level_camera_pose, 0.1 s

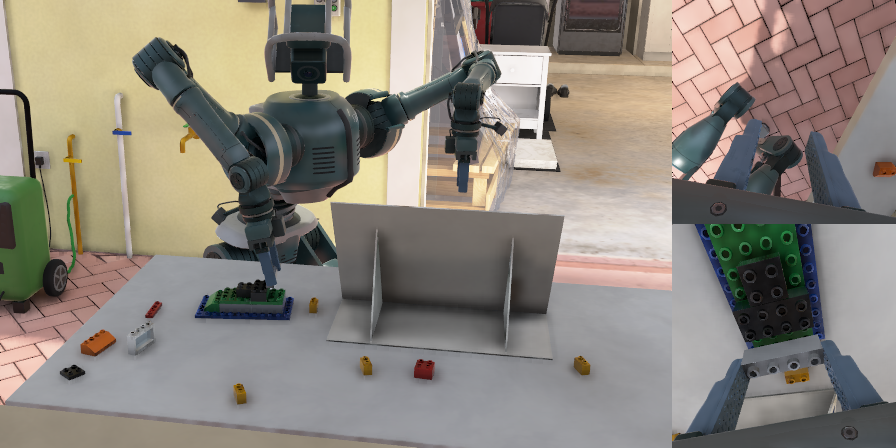R -124 654 1577, 21 98 -1, 4 0 100, 63. L 301 565 1910, -1 100 0, -6 0 -100, 40. Base. Camera 737, 0 33 94, 100 -1 0
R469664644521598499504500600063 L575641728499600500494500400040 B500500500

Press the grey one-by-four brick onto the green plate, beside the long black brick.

R469664644521598500504500600053
